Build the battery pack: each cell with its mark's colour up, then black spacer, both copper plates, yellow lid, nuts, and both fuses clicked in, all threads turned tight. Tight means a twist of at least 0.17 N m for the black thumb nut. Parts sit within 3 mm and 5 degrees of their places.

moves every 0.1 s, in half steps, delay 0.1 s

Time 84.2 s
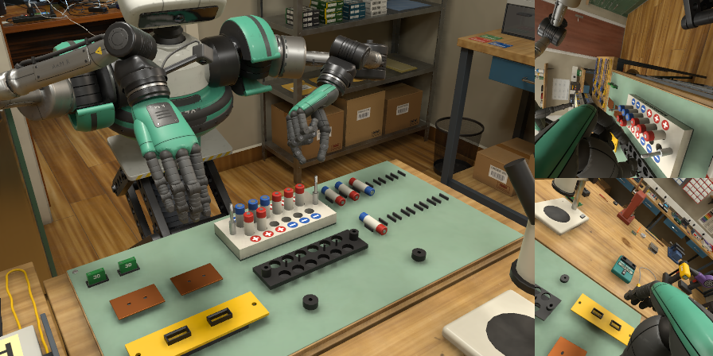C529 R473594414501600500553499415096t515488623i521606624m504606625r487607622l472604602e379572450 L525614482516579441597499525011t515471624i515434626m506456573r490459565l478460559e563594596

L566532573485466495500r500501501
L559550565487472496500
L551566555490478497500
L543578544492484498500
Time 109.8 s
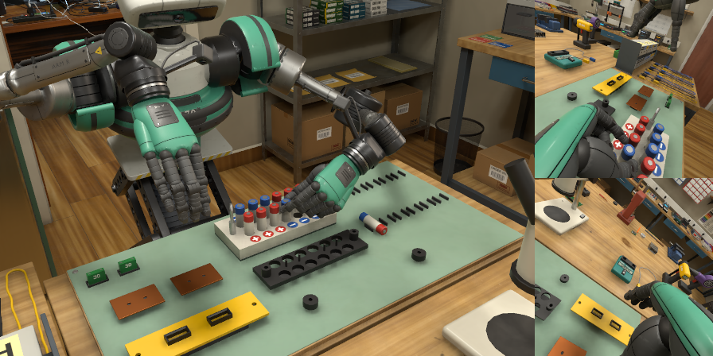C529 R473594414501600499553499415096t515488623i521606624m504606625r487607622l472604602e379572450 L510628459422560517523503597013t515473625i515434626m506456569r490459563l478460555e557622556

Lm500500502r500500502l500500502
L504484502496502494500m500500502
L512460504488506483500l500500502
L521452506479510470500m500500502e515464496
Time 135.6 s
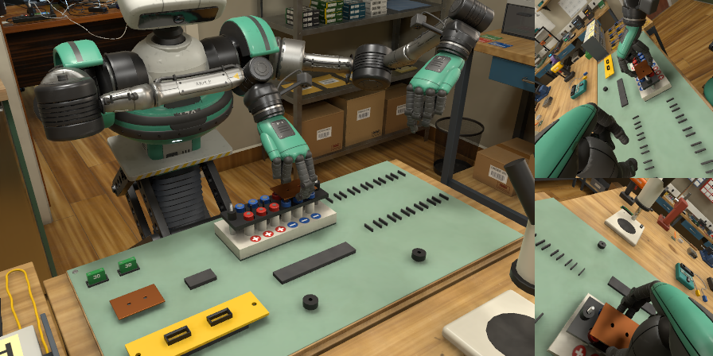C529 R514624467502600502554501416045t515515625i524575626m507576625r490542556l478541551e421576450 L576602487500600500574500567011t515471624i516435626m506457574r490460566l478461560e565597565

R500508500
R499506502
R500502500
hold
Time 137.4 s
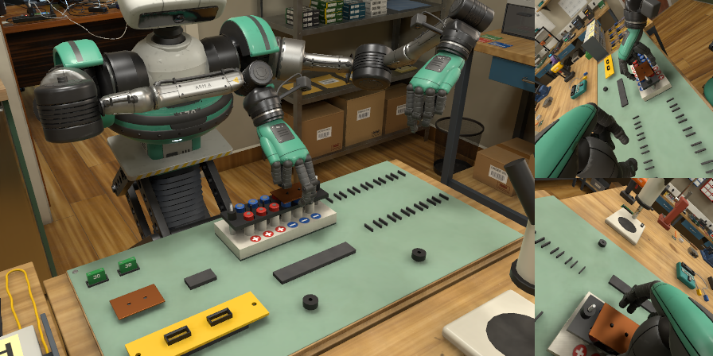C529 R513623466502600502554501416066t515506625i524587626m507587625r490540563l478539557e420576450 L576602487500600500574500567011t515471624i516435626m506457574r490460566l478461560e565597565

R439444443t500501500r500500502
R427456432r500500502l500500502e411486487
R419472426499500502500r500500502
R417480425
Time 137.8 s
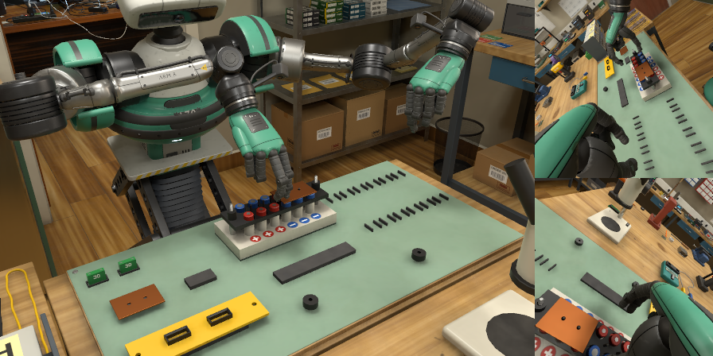C529 R498614452502600502554500416066t515506625i524587626m507587625r490540565l479539559e402574447 L576602487500600500574500567011t515471624i516435626m506457574r490460566l478461560e565597565

R419490424
R419496424
R418500423499502502500e411512512
R417500425
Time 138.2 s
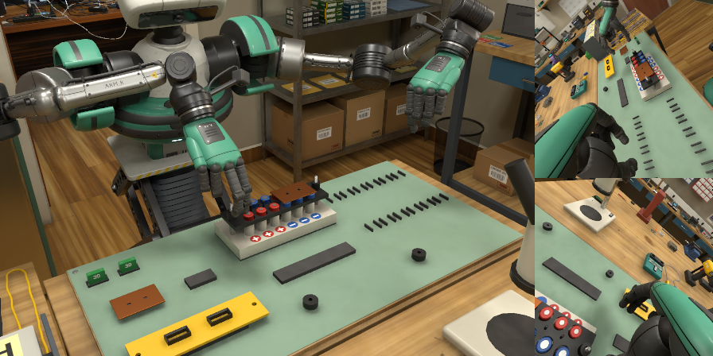C529 R481612436502600501553500415066t515506625i524587626m507587625r490540566l479539559e382577448 L576602487500600500574500567011t515471624i516435626m506457574r490460566l478461560e565597565

R418502423497500501500
R419508424
R422524428
R427542435
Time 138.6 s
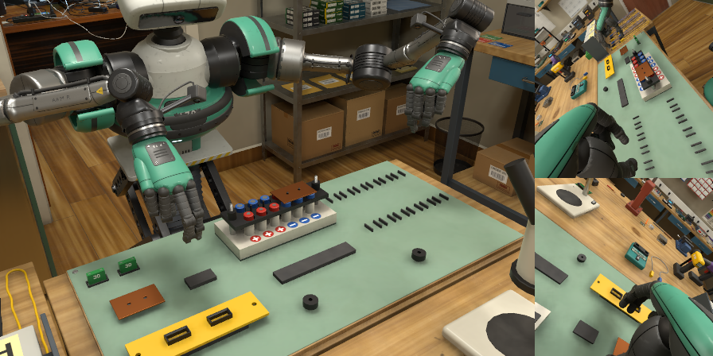C529 R464615420501600500553500416066t515506625i524587626m507587625r490540566l479539559e366582453 L576602487500600500574500567011t515471624i516435626m506457574r490460566l478461560e565597564

R437560442e453524523
R448572452e460518522
R455582460
R462582468
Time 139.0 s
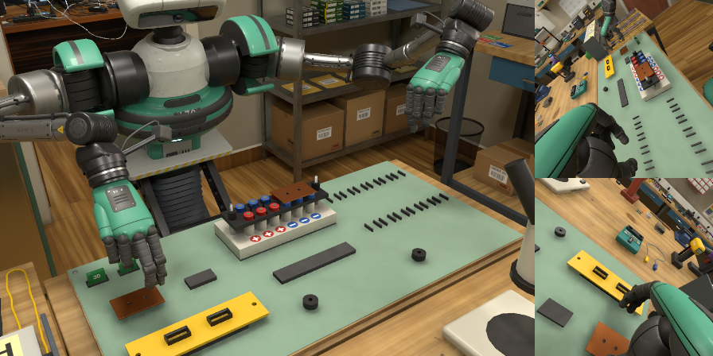C529 R452629409501600500553499415066t515506625i524587626m507587625r490540566l479539559e357587457 L576602487500600500574500567011t515471624i516435626m506457574r490460566l478461560e565596565

R478554482
R493518492
hold
hold
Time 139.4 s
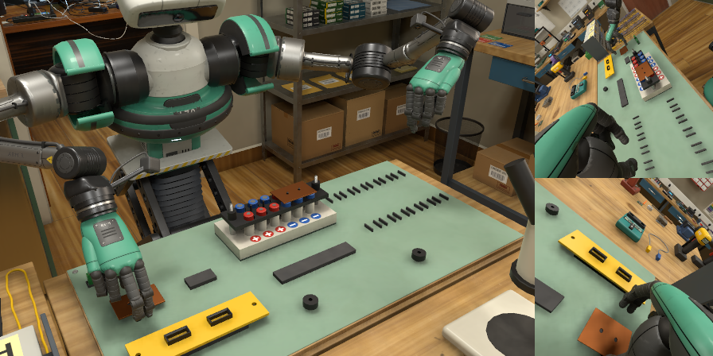C529 R450636406501600500553499415066t515506625i524587626m507587625r490540566l479539559e356589458 L576602487500600500574500567011t515471624i516435626m506457574r490460566l478461560e565597565

hold
hold
R501496512
R501494521
R501494516
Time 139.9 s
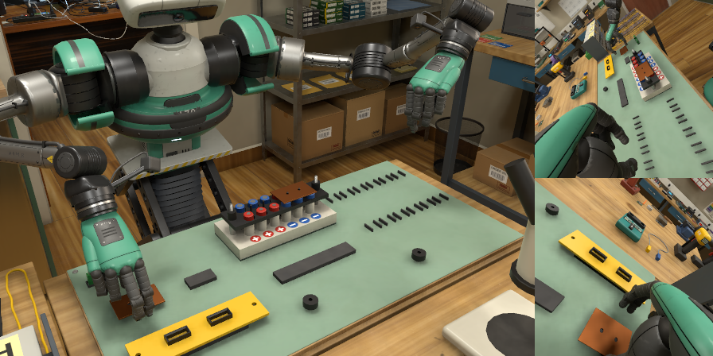C529 R450636407501600500553499415066t515506625i524587626m507587625r490540566l479539559e355589459 L576602487500600500574500567011t515471624i516435626m506457574r490460566l478461560e565597565

R501496507
hold
hold
R500520500
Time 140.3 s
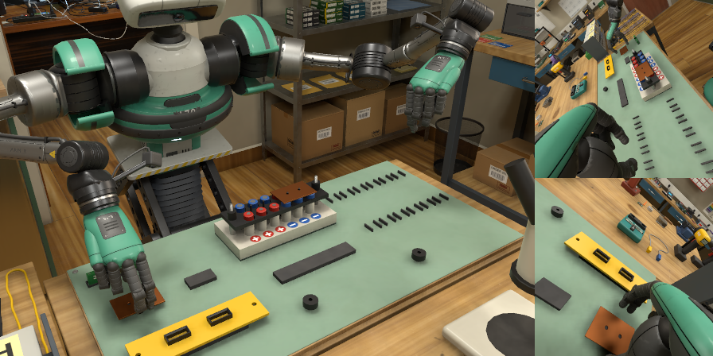C529 R450635409501600500553499415066t515506625i524587626m507587625r490540566l479539559e355589459 L576602487500600500574500567011t515471624i516435626m506457574r490460566l478461560e565597565

R500536500
R500530500
hold
hold
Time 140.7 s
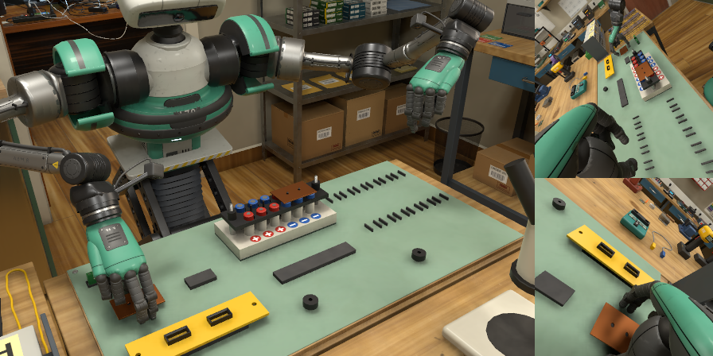C529 R450640409501600500553499415066t515506625i524587626m507587625r490540566l479539559e355590459 L576602487500600500574500567011t515471624i516435626m506457574r490460566l478461560e565597565

hold
Rt500504500i499496500m500495500
hold
Rt500504500i500496500
Rt500504500i500496500m500495500
Ri500495500m500495500
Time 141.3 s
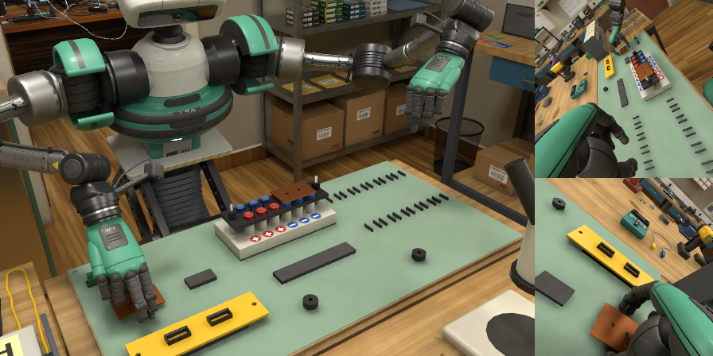C529 R450640409501600500553499415058t515510625i524583626m507583625r490540566l479539559e355590459 L576602487500600500574500567011t515471624i516435626m506457574r490460566l478461560e565597565

Rt500504500i500495500m500495500
Rt500504500i500495500m500495500
Rt500504500i500494500m500495500
Rt500499500i500494500m500495500
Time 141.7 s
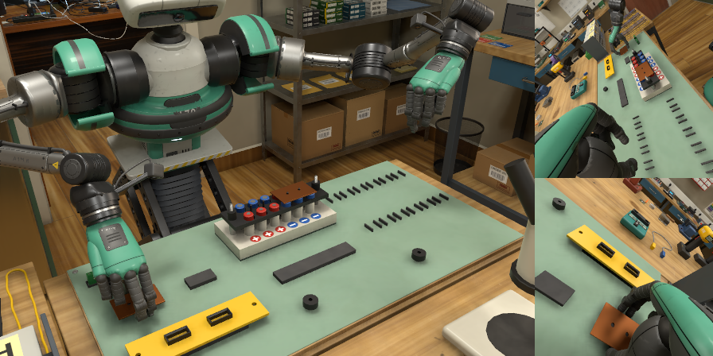C529 R450640409501600500553499415048t515514625i524577626m507577625r490540566l479539559e355590459 L576602487500600500574500567011t515471624i516435626m506457574r490460566l478461560e565597565

Rt500503500i500498500m500498500
Rt501510499i500497499m499497499r500500498l500500499
Rt501517498i499496499m499496499r500500497l501500497
Ri499494498m499495498
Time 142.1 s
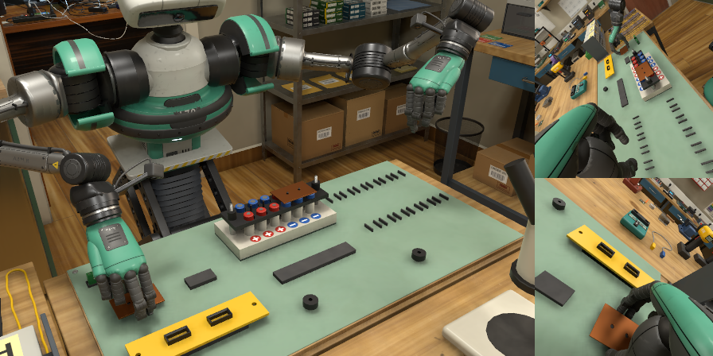C529 R450640409501600500553499415046t515514625i524576626m506576625r490540565l478539559e355590459 L576602487500600500574500567011t515471624i516435626m506457574r490460566l478461560e565597565

R500496500t501516497i499491498m500492498r500500497l501501497
R503482504r500500497
R509456509l500500498
R522434522r500500497l500500498
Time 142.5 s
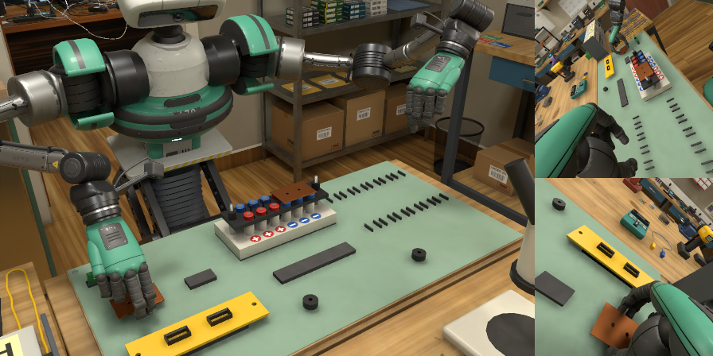C529 R450638409501600500553500415045t515515624i524575625m506576625r490540561l479540555e355589458 L576602487500600500574500567011t515471624i516435626m506457574r490460566l478461560e565597565

R536418536
R547416548r500501497l500501498e535472479
R554420554e545462478
R561436562
